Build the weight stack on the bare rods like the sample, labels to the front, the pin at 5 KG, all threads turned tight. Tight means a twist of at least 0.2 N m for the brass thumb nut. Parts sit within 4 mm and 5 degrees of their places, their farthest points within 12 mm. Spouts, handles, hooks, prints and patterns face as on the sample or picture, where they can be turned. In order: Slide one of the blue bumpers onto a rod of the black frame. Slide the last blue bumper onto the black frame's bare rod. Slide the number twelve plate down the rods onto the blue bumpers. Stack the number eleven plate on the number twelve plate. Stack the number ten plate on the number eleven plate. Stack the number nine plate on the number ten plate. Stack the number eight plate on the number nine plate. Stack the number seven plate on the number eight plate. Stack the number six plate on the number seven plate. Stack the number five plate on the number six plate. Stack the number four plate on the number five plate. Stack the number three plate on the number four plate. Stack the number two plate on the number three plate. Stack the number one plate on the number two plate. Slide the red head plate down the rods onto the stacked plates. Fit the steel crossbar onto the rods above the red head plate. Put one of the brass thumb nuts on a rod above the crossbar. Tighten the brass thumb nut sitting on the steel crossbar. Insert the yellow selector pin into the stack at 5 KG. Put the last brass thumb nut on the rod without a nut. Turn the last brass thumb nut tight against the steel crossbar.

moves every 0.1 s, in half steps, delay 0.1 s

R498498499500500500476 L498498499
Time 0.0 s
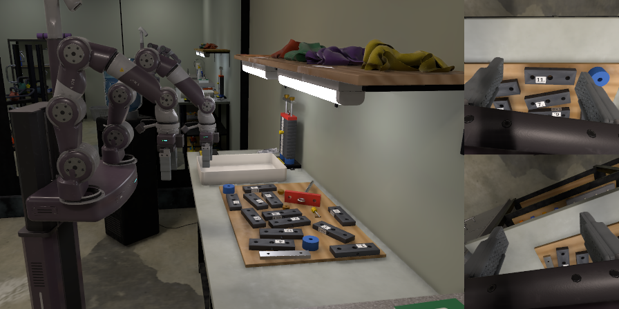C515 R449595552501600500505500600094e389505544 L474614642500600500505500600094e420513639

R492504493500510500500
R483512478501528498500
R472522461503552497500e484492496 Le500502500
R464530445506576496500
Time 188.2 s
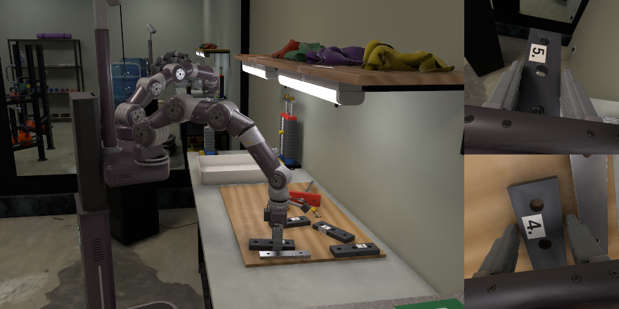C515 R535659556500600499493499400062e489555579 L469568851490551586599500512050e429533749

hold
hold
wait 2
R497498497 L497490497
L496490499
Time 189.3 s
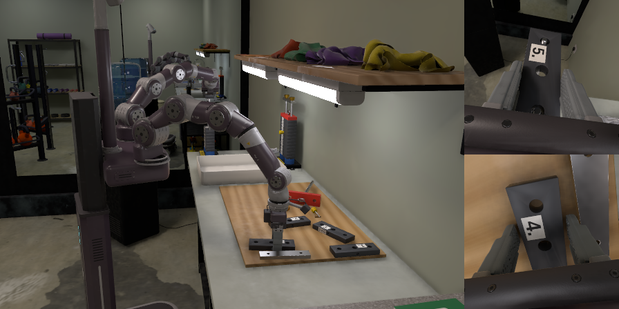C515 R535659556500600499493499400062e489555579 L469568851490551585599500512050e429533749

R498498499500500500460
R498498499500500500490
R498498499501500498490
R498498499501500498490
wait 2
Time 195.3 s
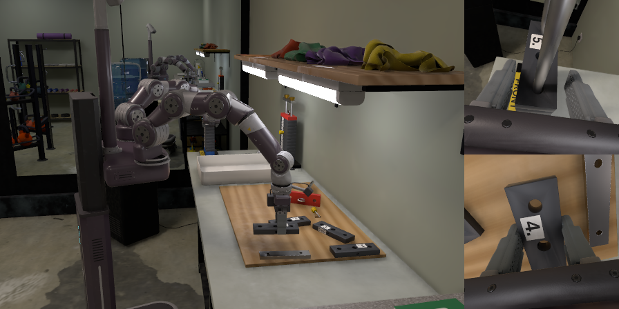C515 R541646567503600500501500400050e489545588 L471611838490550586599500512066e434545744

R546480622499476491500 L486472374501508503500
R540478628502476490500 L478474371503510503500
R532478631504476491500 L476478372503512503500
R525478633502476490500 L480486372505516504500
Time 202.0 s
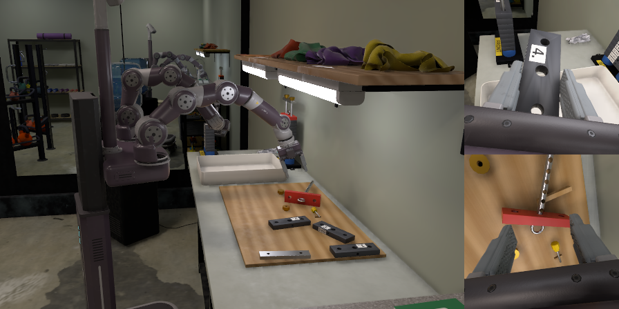C515 R571629651535594502593465506070e491543632 L486597764512536593599507485050e430528704

R544514373473476498500 L456416605491478501500
R540516372472476500500 L460414605492480499500
R535514370471476502500 L466412603492482499500
R526514368473478504500 L470410602493484497500
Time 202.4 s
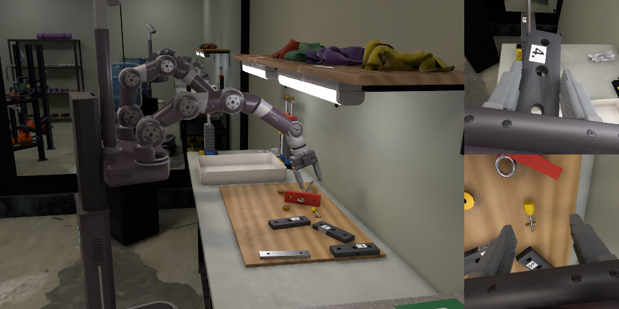C515 R580632625535593490590469529070e497550622 L478581786498545589600507499050e424519713

R520512368472478506500 L475408602495486496500
R516512367472478506500 L478406603498488495500
R512514367473480509500 L483404603498490493500
R506514371475482509500 L485404602500490494500
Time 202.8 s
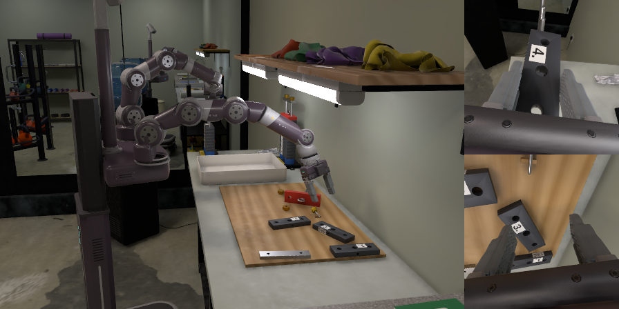C515 R585635597533591477586481548070e501558611 L474563808491550586600503508050e423516722

R501528395479484509500 L485414608502492494500
R499550433487490506500 L485436619504496495500
R498562467493496502500 L485460625503498497500
R498556488 L485482625
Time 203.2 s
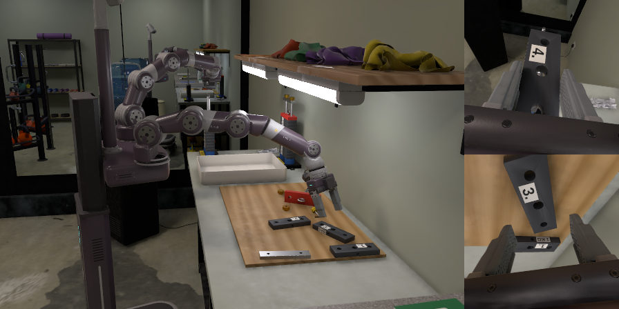C515 R586644581530590470582491556070e503569604 L471551833489552585599501512050e427521736

R498536499 L486492604
L488494575
L490488541
L494488515
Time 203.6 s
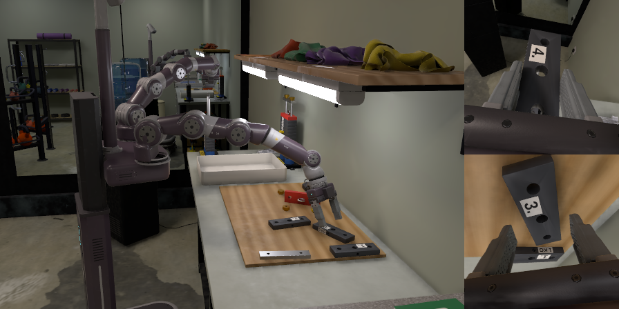C515 R586649581531590469582491556070e503573604 L469552851489552585599501513050e430533749

hold
R497500497
hold
R498506499500498500500 L498502495
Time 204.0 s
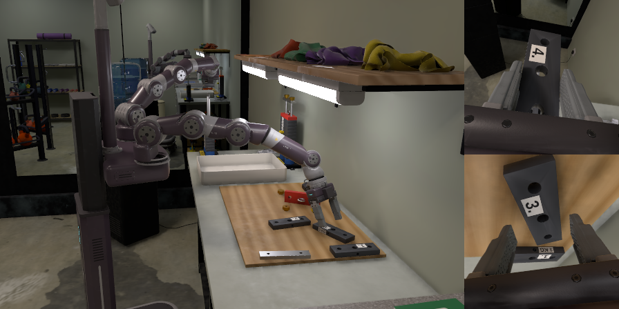C515 R586649581531590469582491556070e503574604 L469551851489551585599500512050e430534750

R501520503 L496524494
R501530503499498502500 L496542494
R500532500500498500500 L496548494503500499500
R496524499 L498548493
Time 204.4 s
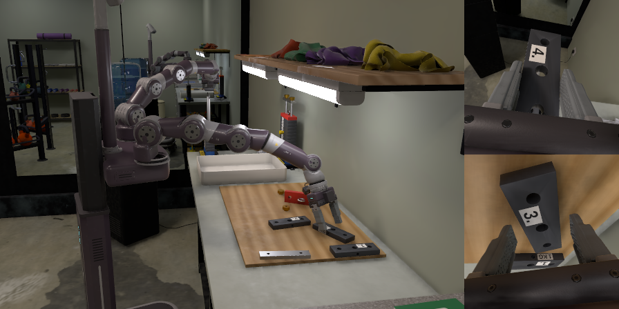C515 R587654582531590469582492557070e503579605 L469559851489551586599500512050e430533749

L496540494
L496526494
hold
R496498499 L498496495
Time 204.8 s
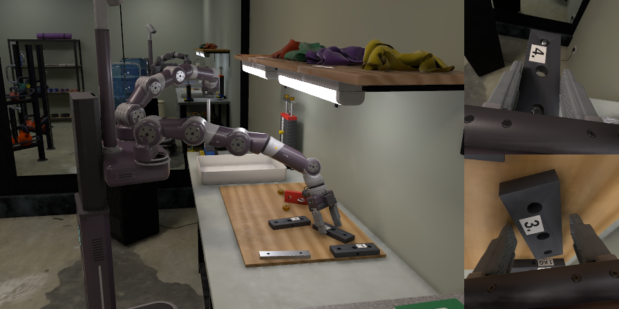C515 R587656582531590469581491558070e503582605 L468568851490551585599500512050e429535748

hold
hold
hold
L498490495
R493498495 L497488492
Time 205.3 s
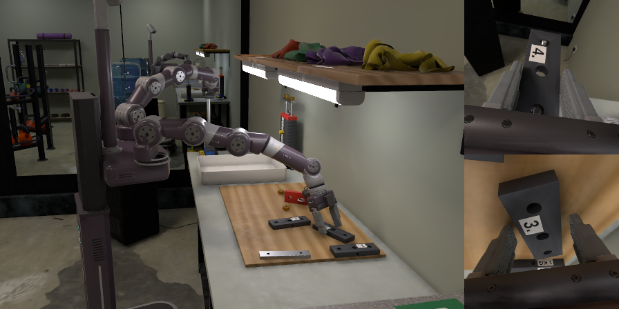C515 R587656582531590469581491558070e503583605 L469568851490551585599500512050e429535748

L497488492504500500500
hold
hold
hold
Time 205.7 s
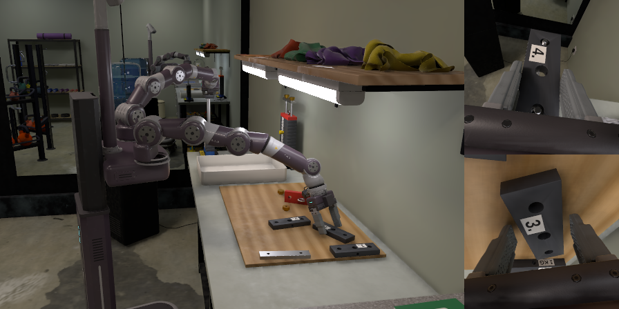C515 R587656581531590469581491558070e503582604 L468567850490550586599499512050e429534748

R496498499500500500460 L498500495
R496496499500500500460 L496510494
R494498498500500500460 L498528495
R494498498500500500490 L497546497
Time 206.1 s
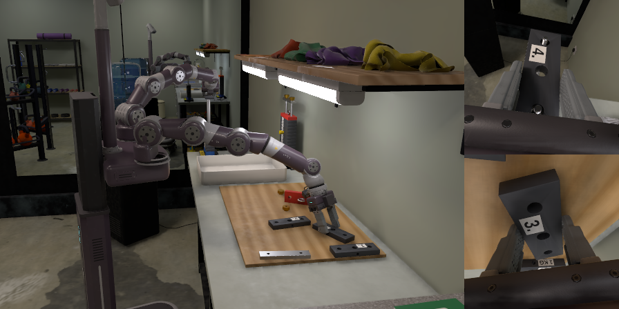C515 R587656581531590469581492558051e503582605 L468570850490550586599499512050e429535748

R494498498500500500490 L498578495
R494498498500500500490 L500600496
L500610496502500501500
R496494499 L500606494
